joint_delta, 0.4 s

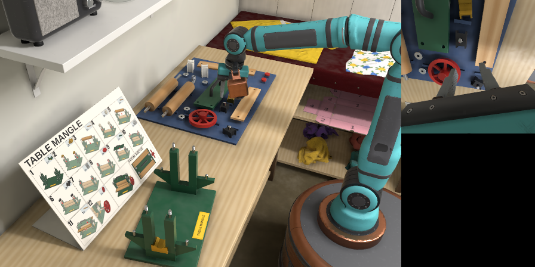R joints 8 -4 111 2 69 -115, 614 -67 119, 8 2 -100, -96 -29 -8, 46. Base. Camera 299 1205 934, 25 -75 -61, -94 -33 1

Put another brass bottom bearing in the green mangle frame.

R585554474486512509500 B500500500
